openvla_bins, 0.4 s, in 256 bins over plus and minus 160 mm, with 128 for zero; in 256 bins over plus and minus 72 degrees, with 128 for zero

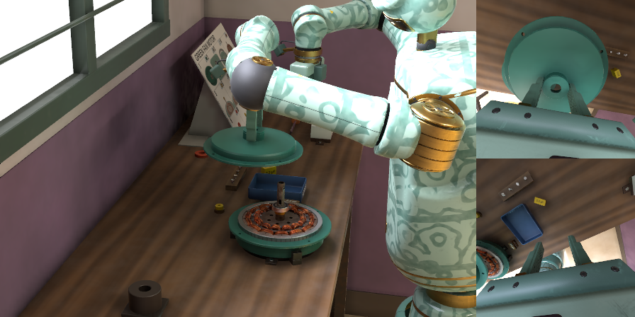R 167 -126 1971, -1 93 36, 46 -32 83, 49. L 35 -59 1735, -2 94 35, 24 -34 91, 47. Base. Camera 801, 1 -93 -37

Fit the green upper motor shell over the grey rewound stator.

128 128 128 128 128 128 114 128 128 128 128 128 128 81 91 171 128
